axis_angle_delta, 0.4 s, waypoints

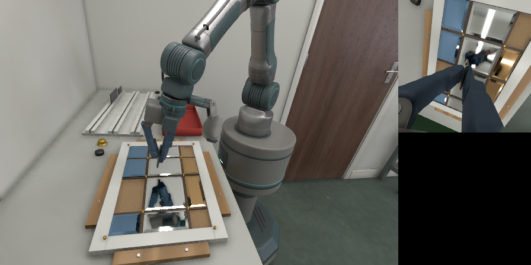R 451 342 77, 21 -1 -98, -98 1 -21, 4. Base. Camera 440 808 405, -17 -86 -48, -99 15 8

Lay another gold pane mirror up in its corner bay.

position: -6.7 12.9 -0.6; rotation: 0.09 -0.93 0.36 2.4; gripper: 0.0
base: 0.0 0.0 0.0
